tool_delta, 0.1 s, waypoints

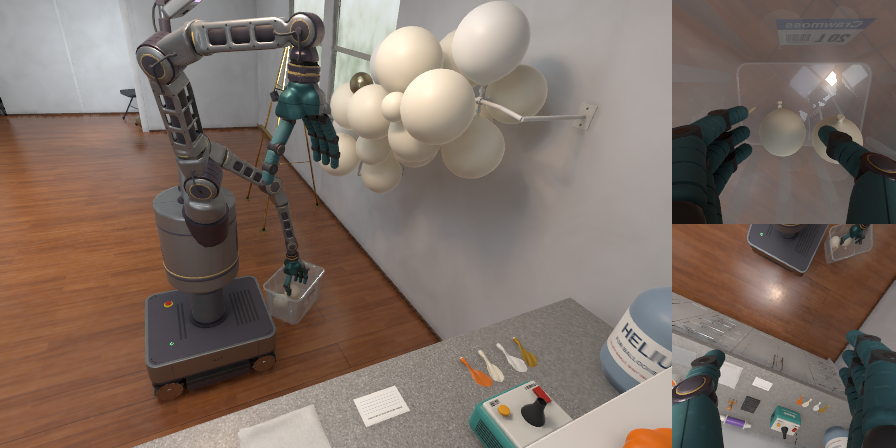R -71 393 985, -1 100 0, 64 1 77, 202, tips 0 -119 232, 37 116 235, 0 116 235, -37 116 235. L -139 1645 1910, 9 100 -1, -42 3 -91, 119, tips 0 75 232, 37 -72 235, 0 -73 235, -37 -72 234. Camera 1774, 4 51 86, 100 -9 0

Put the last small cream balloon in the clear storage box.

R501500500500500500500t500500500i500500500m500500500r500500500 L504500453500500500521t500511500i500489499m500490500r500489500
